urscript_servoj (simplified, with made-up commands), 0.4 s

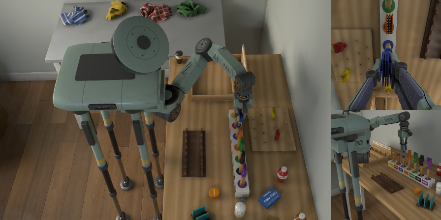R joints -57 111 62 117 58 103 21, 585 -55 216, 1 1 -100, -100 1 -1, 13. Torso joints 616. Base. Camera 363 -1213 1680, -8 63 -77, 100 3 -7
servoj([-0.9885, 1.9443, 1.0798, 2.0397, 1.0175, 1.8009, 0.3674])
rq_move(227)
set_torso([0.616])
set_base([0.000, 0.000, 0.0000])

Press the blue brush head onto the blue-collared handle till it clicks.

servoj([-0.9915, 1.9343, 1.0847, 2.0699, 1.0121, 1.7842, 0.3449])
rq_move(239)
set_base([0.000, 0.000, -0.0001])
